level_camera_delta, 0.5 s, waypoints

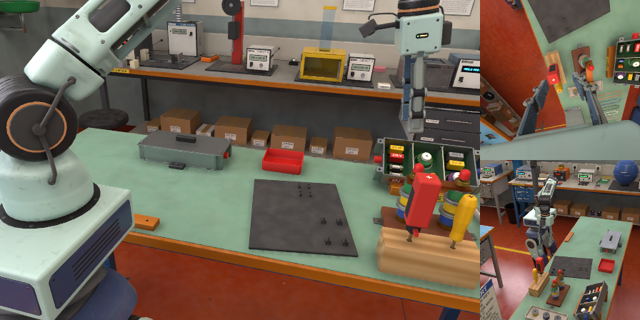R 335 220 643, 17 98 -5, 25 0 97, 59. Base. Camera 555, 1 45 89, 100 -3 0

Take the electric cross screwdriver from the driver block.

R539555463501500501500 B500500500
